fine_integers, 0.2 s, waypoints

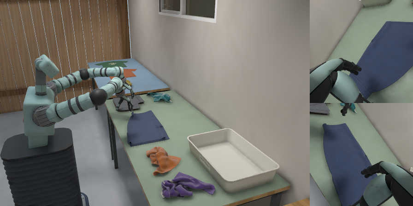R 551 -48 225, -25 -4 -97, 95 17 -26, 81, tips 13 -11 103, 18 88 105, 4 90 105. L 626 183 229, -25 8 -97, -93 25 26, 81, tips 13 10 103, 18 -89 104, 4 -90 106. Base. Camera 218 -1639 939, 31 87 -38, 94 -34 -3
55148,-4786,22536,-19039,-22640,2953,8060,1268,-1082,10299,1797,8788,10467,353,8977,10518,62575,18309,22851,18106,-23564,-3214,8060,1276,1029,10296,1818,-8888,10417,355,-8959,10560,0,0,0

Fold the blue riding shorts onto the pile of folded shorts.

55137,-4448,22501,-19010,-22635,2961,8060,1273,-1096,10294,1797,8843,10373,361,8941,10476,62712,18685,22851,17983,-23630,-3094,8060,1282,1014,10361,1807,-8867,10423,360,-8963,10560,1545,7629,-922
